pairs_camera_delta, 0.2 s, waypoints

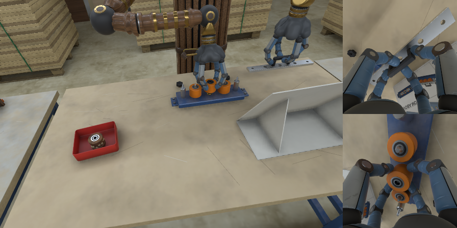R 177 -134 895, 11 90 42, 64 -38 66, 50, tips 0 -33 178, 36 0 178, 1 36 178, -34 1 177. L 478 -237 847, 8 72 69, 99 -14 3, 73, tips 0 47 179, 14 1 166, 0 -46 179, -15 1 166. Base. Camera 612, -8 -72 -69

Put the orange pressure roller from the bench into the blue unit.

R: position x=+1 y=+3 z=+4 grip=-15 thumb thumb_x=+0 thumb_y=+23 thumb_z=-11 index index_x=-33 index_y=+3 index_z=-18 middle middle_x=-1 middle_y=-36 middle_z=-21 ring ring_x=+30 ring_y=-2 ring_z=-15 | L: position x=+0 y=-1 z=+0 grip=-15 thumb thumb_x=-1 thumb_y=-28 thumb_z=-11 index index_x=-7 index_y=+1 index_z=-5 middle middle_x=+0 middle_y=+37 middle_z=-17 ring ring_x=+8 ring_y=+1 ring_z=-6 | base forward=+0 left=+0 turn_left=+0.0
